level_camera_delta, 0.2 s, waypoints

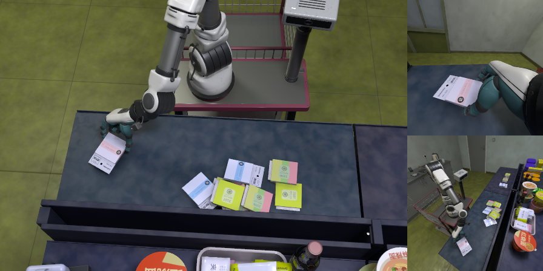R -292 1270 649, -22 90 -37, -86 0 50, 50, tips 15 2 125, 15 90 126, 6 45 63, -10 42 56. Camera 1306, -2 89 46, 100 2 0

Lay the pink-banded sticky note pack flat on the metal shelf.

R499510501495501504485t500514500i501487500m500500500r500500500
